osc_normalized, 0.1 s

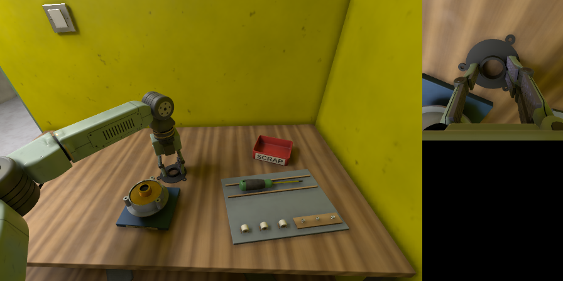R 791 161 22, 0 0 -100, 67 -74 0, 47. Base. Camera 359 -165 511, 75 30 -58, 33 -94 -6

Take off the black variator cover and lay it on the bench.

[0.000, 0.000, 0.000, 0.000, 0.000, 0.000, 0.10, 0.000, 0.000, 0.000]
